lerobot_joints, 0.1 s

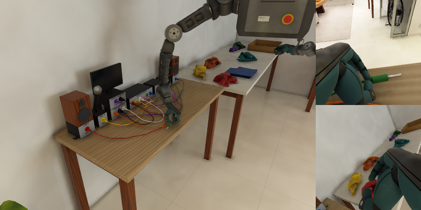R joints -33 46 -12 134 67 -15 26, 345 -98 369, 8 89 -44, 99 -2 15, 9, tips 18 30 106, 18 64 108, 7 43 75, -10 40 66. L joints -46 56 -46 63 129 -41 -150, -266 451 22, -47 5 -88, 8 100 1, 0, tips 17 -36 106, 19 -53 108, 7 -44 65, -10 -42 58. Torso joints 611. Base. Camera -1322 147 726, 83 31 -46, 34 -94 -1
{"right_j1.pos": -32.9, "right_j2.pos": 45.9, "right_j3.pos": -12.0, "right_j4.pos": 134.2, "right_j5.pos": 67.2, "right_j6.pos": -14.8, "right_j7.pos": 26.2, "right_grip.pos": 9, "right_thumb_x.pos": 17.8, "right_thumb_y.pos": 29.8, "right_thumb_z.pos": 106.1, "right_index_x.pos": 17.6, "right_index_y.pos": 63.8, "right_index_z.pos": 107.7, "right_middle_x.pos": 6.6, "right_middle_y.pos": 43.0, "right_middle_z.pos": 74.5, "right_ring_x.pos": -10.0, "right_ring_y.pos": 40.2, "right_ring_z.pos": 66.1, "left_j1.pos": -46.5, "left_j2.pos": 56.4, "left_j3.pos": -46.2, "left_j4.pos": 62.6, "left_j5.pos": 129.0, "left_j6.pos": -41.4, "left_j7.pos": -149.6, "left_grip.pos": 0, "left_thumb_x.pos": 17.3, "left_thumb_y.pos": -35.8, "left_thumb_z.pos": 106.1, "left_index_x.pos": 18.9, "left_index_y.pos": -52.8, "left_index_z.pos": 108.1, "left_middle_x.pos": 6.9, "left_middle_y.pos": -44.1, "left_middle_z.pos": 65.5, "left_ring_x.pos": -10.0, "left_ring_y.pos": -41.7, "left_ring_z.pos": 58.0, "t1.pos": 611.2, "forward.pos": 0.0, "left.pos": 0.0, "turn_left.pos": 0.0}

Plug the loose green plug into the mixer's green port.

{"right_j1.pos": -32.8, "right_j2.pos": 46.0, "right_j3.pos": -12.0, "right_j4.pos": 134.2, "right_j5.pos": 67.2, "right_j6.pos": -14.8, "right_j7.pos": 26.2, "right_grip.pos": 9, "right_thumb_x.pos": 17.9, "right_thumb_y.pos": 29.9, "right_thumb_z.pos": 106.1, "right_index_x.pos": 17.0, "right_index_y.pos": 64.0, "right_index_z.pos": 107.7, "right_middle_x.pos": 6.6, "right_middle_y.pos": 43.1, "right_middle_z.pos": 74.7, "right_ring_x.pos": -10.1, "right_ring_y.pos": 40.2, "right_ring_z.pos": 66.2, "left_j1.pos": -47.6, "left_j2.pos": 57.5, "left_j3.pos": -46.0, "left_j4.pos": 64.3, "left_j5.pos": 129.7, "left_j6.pos": -40.9, "left_j7.pos": -149.6, "left_grip.pos": 0, "left_thumb_x.pos": 17.4, "left_thumb_y.pos": -39.0, "left_thumb_z.pos": 104.8, "left_index_x.pos": 19.2, "left_index_y.pos": -50.1, "left_index_z.pos": 106.8, "left_middle_x.pos": 6.8, "left_middle_y.pos": -44.1, "left_middle_z.pos": 66.4, "left_ring_x.pos": -10.0, "left_ring_y.pos": -41.7, "left_ring_z.pos": 59.2, "t1.pos": 611.4, "forward.pos": 0.0, "left.pos": 0.0, "turn_left.pos": 0.0}
